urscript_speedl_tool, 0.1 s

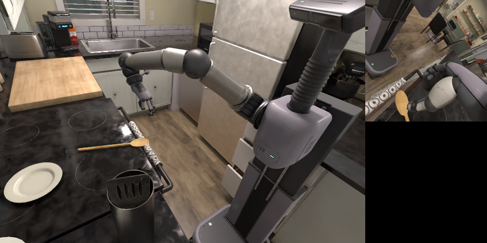R -120 431 664, 0 100 2, 67 2 -74, 63, tips 13 1 104, 20 77 105, 5 77 105, -8 34 55. Camera 599, 5 59 81, 100 -8 0

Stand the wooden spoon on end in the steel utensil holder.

speedl(in_tool([-0.036, -0.008, 0.097, -0.25, -0.28, 0.60]), a=5)
rq_move(54)
set_thumb([0.000, 0.000, 0.000])
set_index([0.000, 0.000, 0.000])
set_middle([0.000, 0.000, 0.000])
set_ring([0.000, 0.000, 0.000])
